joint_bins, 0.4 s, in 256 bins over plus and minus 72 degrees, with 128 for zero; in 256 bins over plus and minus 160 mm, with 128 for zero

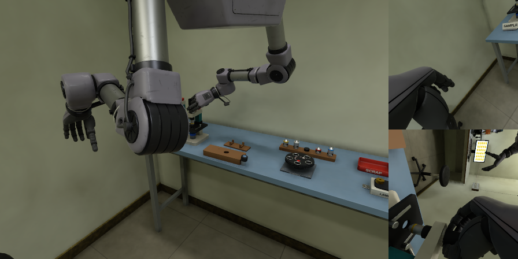R joints -7 29 92 90 -51 -144, 471 -304 191, 83 12 -55, -15 99 0, 25, tips 15 28 124, 22 67 125, 5 68 126, -12 43 56, -28 40 51. L joints -28 17 130 13 -64 3, 331 301 256, 0 -1 -100, -99 14 -1, 96, tips 15 12 123, 26 -105 124, 5 -106 125, -16 -106 122, -40 -102 103. Torso joints 681. Base. Camera -405 537 561, 67 -64 -37, -71 -71 -4

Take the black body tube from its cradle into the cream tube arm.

128 128 128 128 128 128 95 128 121 128 129 134 128 128 134 128 128 128 130 128 128 129 128 128 128 128 128 128 255 128 128 128 128 128 128 128 128 128 128 128 128 128 128 128 128 128 128 128
